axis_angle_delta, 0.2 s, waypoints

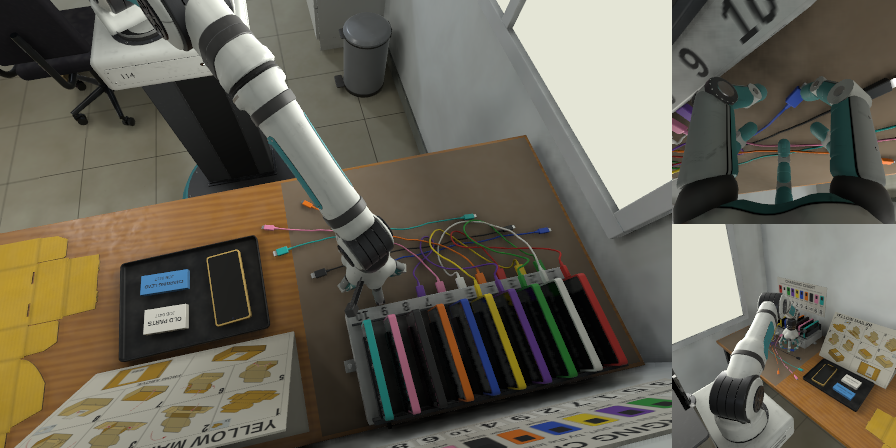R 640 386 854, -5 11 -99, -100 -9 4, 73, tips 0 -45 147, 42 -14 146, 26 36 147, -26 36 147, -43 -14 147. Base. Camera 822 288 1599, -38 6 -92, 19 98 -2

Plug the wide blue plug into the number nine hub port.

position: 0.0 0.0 -1.3; gripper: 7.4; thumb: 0.0 0.0 0.0; index: 0.0 0.0 0.0; middle: 0.0 0.0 0.0; ring: 0.0 0.0 0.0; little: 0.0 0.1 0.0
base: 0.0 0.0 0.0
